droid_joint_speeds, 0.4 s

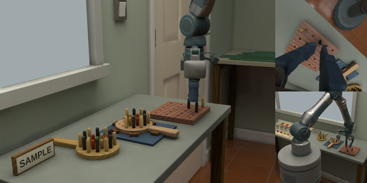R joints 30 46 107 0 26 -44, 485 -262 892, 0 0 -100, -25 97 0, 16. Torso joints 282. Base. Camera 235 839 1200, 37 -90 -25, -93 -38 -2

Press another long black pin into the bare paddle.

[0.00, 0.18, -0.04, 0.00, -0.13, 0.00, 0.82, 0.000, 0.000, 0.000, 0.000]
